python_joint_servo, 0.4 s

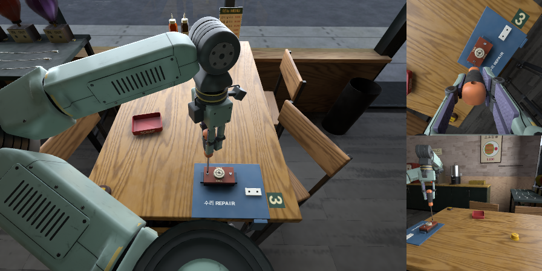R joints -67 103 66 132 64 98 -9, 542 -16 209, 0 0 -100, -87 -49 0, 31. Torso joints 602. Base. Head 0 50. Camera 233 0 597, 64 0 -77, 0 -100 0
arm.servo_j([-1.166, 1.801, 1.143, 2.307, 1.109, 1.715, -0.164])
arm.gripper.move(0.031)
torso.move(0.602)
base.move(0.000, 0.000, 0.000)
head.move(0.001, 0.872)

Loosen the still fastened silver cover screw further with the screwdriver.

arm.servo_j([-1.162, 1.790, 1.132, 2.316, 1.106, 1.728, 0.762])
arm.gripper.move(0.022)
